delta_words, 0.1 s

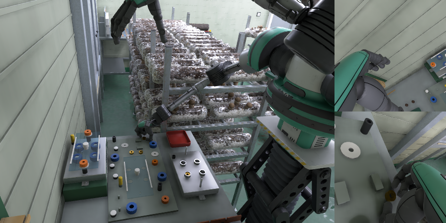R -80 716 972, -1 100 -1, -82 0 57, 17, tips 17 25 106, 17 69 107, 6 44 74, -10 41 66, -21 39 60. L -58 115 577, 0 100 0, 98 0 22, 96, tips 15 12 123, 21 -106 124, 4 -106 125, -13 -107 122, -28 -104 102. Base. Camera 720, 3 48 87, 100 -6 0

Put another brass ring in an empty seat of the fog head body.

R right 0 close 1t501502500i500499501m500500500r500500499l501500499 L right 0 B500500500
